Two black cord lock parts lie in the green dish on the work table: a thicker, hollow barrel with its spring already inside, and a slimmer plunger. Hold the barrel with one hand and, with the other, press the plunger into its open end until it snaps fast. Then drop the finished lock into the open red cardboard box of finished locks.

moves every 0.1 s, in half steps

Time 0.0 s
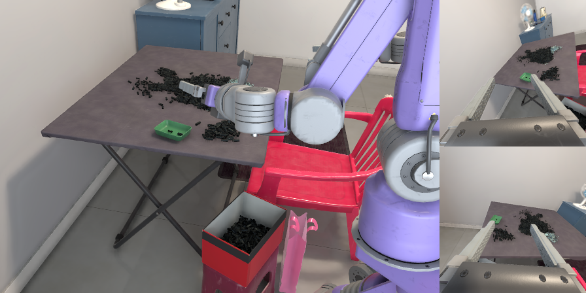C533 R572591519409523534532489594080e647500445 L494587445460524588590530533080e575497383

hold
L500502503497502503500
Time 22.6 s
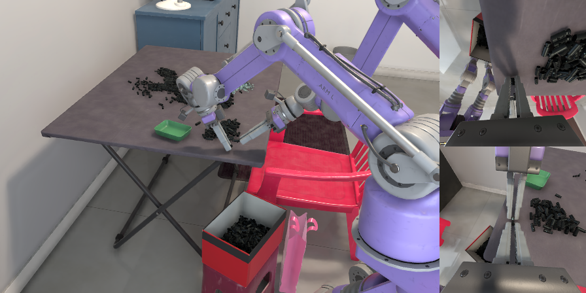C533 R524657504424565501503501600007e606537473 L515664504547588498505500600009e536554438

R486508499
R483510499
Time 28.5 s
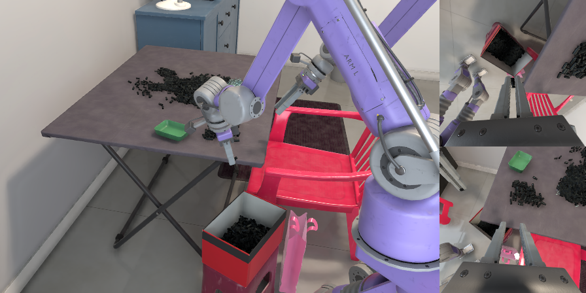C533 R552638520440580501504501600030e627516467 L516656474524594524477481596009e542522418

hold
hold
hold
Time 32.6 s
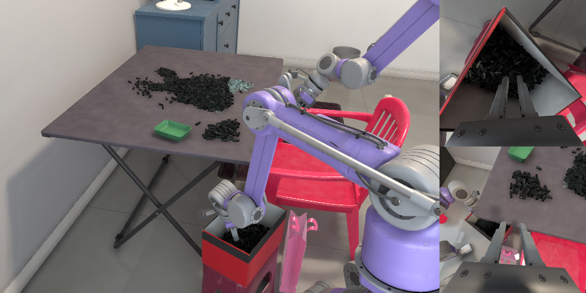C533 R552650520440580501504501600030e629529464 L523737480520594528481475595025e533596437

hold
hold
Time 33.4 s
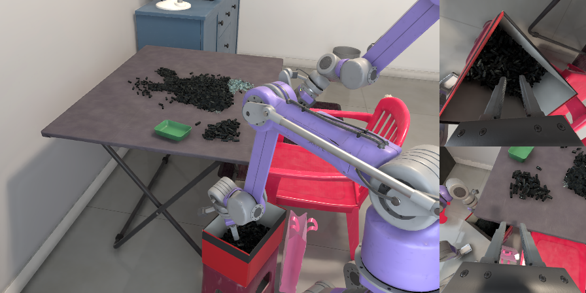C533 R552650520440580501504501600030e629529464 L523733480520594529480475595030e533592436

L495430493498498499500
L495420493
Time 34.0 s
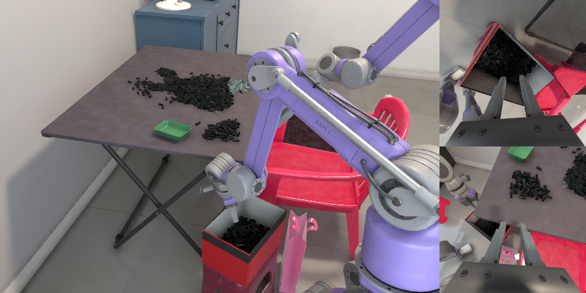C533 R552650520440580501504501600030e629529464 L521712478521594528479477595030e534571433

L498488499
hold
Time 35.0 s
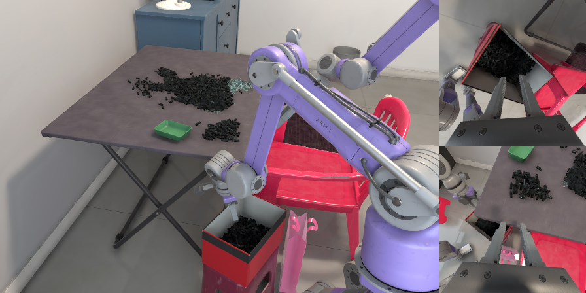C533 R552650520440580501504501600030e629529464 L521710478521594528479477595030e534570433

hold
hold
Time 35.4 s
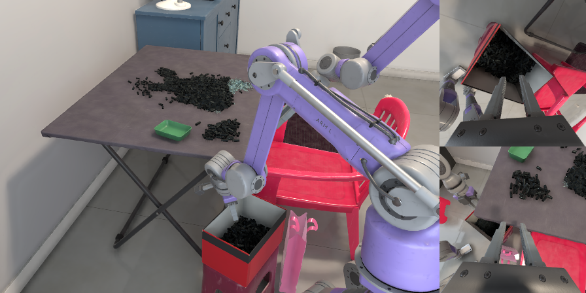C533 R552650520440580501504501600030e629529464 L521710478521594528479477595030e534570433

hold
hold
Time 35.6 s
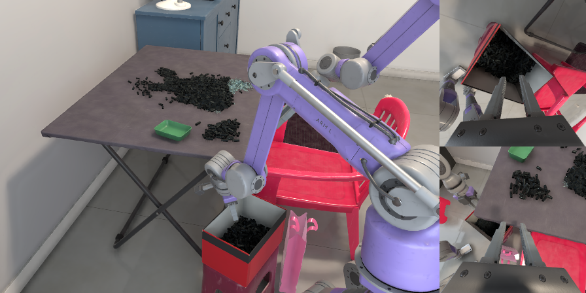C533 R552650520440580501504501600030e629529464 L521710478521594528479477595030e534570433

hold
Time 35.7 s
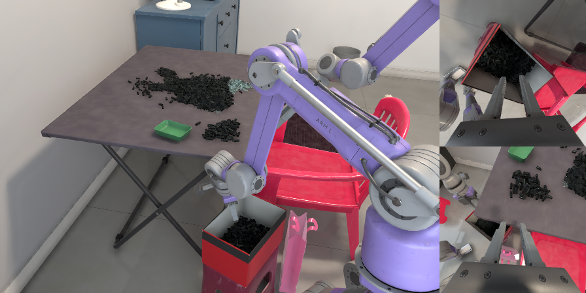C533 R552650520440580501504501600030e629529464 L521710478521594528479477595030e534570433

hold
hold
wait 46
done
